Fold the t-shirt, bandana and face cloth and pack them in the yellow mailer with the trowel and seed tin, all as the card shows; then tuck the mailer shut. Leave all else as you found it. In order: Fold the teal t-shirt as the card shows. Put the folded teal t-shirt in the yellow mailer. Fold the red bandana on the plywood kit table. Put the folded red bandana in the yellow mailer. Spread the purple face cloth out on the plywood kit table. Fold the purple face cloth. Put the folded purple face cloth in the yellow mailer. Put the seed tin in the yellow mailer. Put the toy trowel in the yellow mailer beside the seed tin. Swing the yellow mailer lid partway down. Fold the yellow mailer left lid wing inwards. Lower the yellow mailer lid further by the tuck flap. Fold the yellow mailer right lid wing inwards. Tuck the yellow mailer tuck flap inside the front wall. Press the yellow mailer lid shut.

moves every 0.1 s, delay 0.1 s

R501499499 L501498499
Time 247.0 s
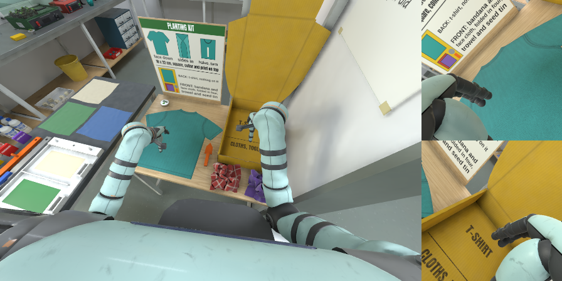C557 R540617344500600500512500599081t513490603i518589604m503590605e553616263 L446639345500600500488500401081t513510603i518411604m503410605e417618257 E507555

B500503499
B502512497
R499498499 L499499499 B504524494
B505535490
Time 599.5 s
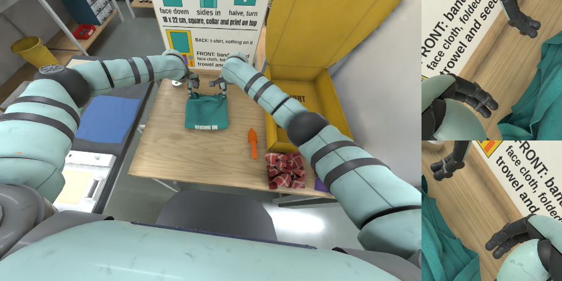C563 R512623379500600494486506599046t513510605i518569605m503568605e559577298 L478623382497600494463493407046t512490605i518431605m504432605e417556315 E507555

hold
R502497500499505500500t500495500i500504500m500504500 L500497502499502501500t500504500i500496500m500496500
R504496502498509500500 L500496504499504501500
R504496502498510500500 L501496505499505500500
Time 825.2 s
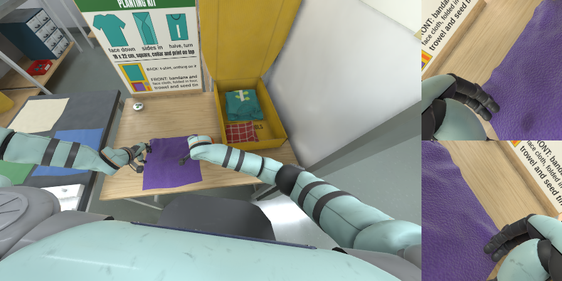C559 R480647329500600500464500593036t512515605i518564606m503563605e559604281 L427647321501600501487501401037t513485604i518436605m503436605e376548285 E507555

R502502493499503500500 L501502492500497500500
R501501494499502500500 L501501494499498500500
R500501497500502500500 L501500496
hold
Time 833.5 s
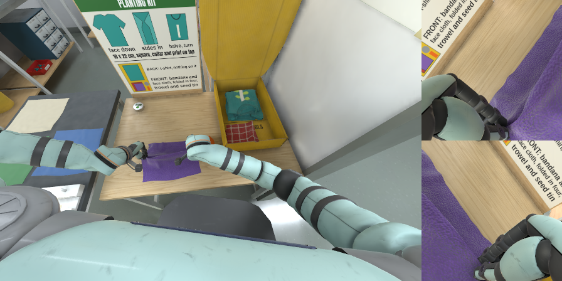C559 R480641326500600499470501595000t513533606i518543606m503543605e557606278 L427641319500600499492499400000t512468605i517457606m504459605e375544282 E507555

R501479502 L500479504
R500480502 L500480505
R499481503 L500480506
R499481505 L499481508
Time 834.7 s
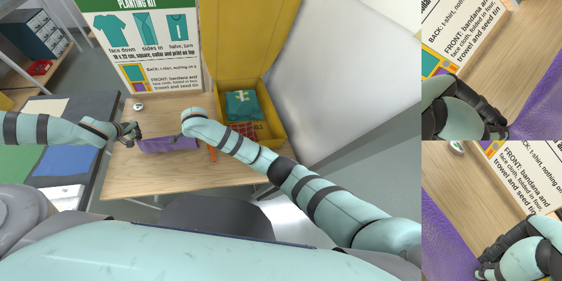C559 R479623337500600499470501595000t513533606i518543606m503543605e552599286 L426623331500600500492500400000t512468605i517457606m504459605e374532278 E507555

R500499506 L500500507
R501499503
hold
L501498499
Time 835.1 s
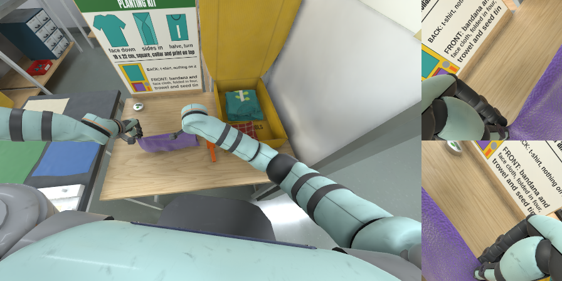C559 R478623340500600499470501595000t513533606i518543606m503543605e551598287 L425624335500600500492500400000t512468605i517457606m504459605e375533280 E507555

hold
hold
hold
hold
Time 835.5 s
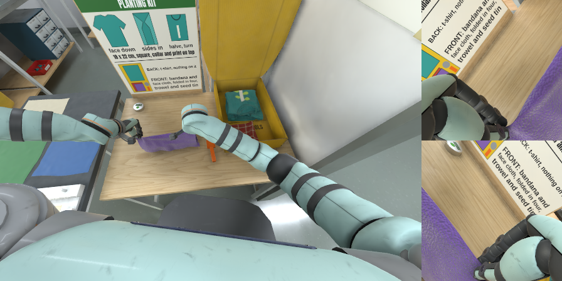C559 R478623340500600499470501595000t513533606i518543606m503543605e551598287 L425624335500600500492500400000t512468605i517457606m504459605e375533280 E507555

hold
hold
hold
hold
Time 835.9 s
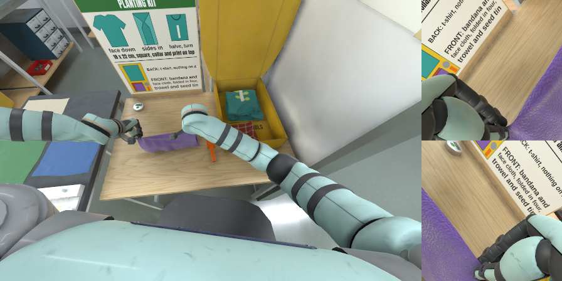C559 R478623340500600499470501595000t513533606i518543606m503543605e551598287 L425624335500600500492500400000t512468605i517457606m504459605e375533280 E507555

hold
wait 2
R501500498 L501500497
R501502496 L501502496
R501504495 L501504495
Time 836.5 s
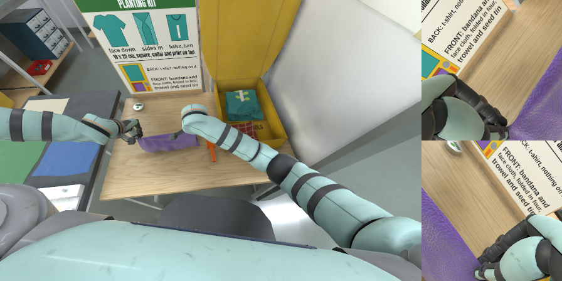C559 R478624340500600499470501595000t513533606i518543606m503543605e551598287 L425624334500600500492500400000t512468605i517457606m504459605e375533280 E507555

R501505495 L501504494
R502505494 L501505494
R502506493 L501505493
R501506491e503503499 L502506491
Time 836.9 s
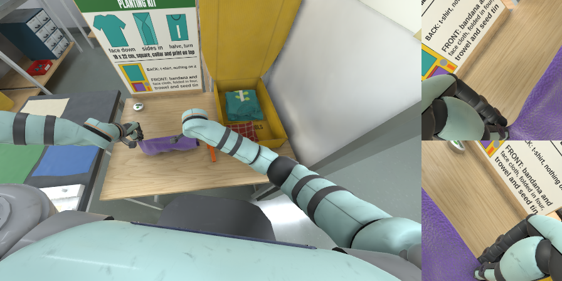C559 R478626338500600499470501595000t513533606i518543606m503543605e552599285 L425626333500600500492500400000t512468605i517457606m504459605e375534280 E507555

R501506490 L502506490
R502506490 L502506489
R502507489 L502506489
R502507488 L502507488
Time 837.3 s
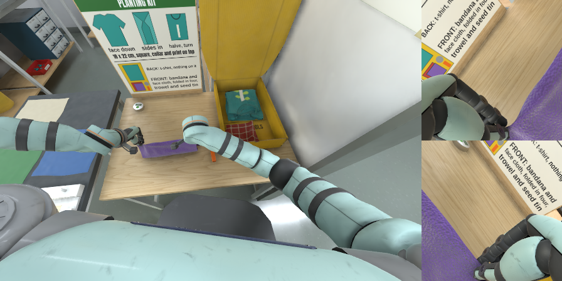C559 R479629334500600499470501595000t513533606i518543606m503543605e554601284 L426630329500600500492500400000t512468605i517457606m504459605e374536280 E507555

R502507487 L502507487
R502508487 L502508487
R502509487 L502508487
R502509487 L502509487
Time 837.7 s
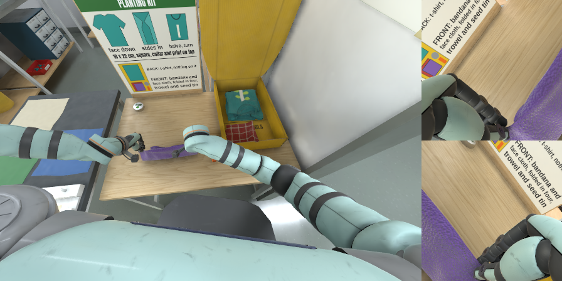C559 R479633329500600499470501595000t513533606i518543606m503543605e555604280 L426634323500600500492500400000t512468605i517457606m504459605e374539280 E507555

R502509487 L502509487
R502509487 L502509488e501507503
R502509487 L502509488e502507504
R502510488 L502509488
